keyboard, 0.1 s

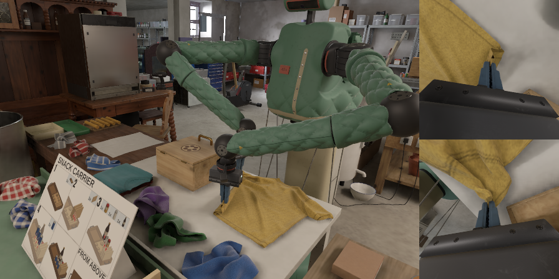R 150 578 1183, -8 99 12, -84 0 -54, 3. L 67 558 884, 0 100 0, -93 0 38, 2. Camera 616, 1 35 94, 100 -2 0

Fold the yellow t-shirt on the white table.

R> x1 L> a10 w3 e4 x2
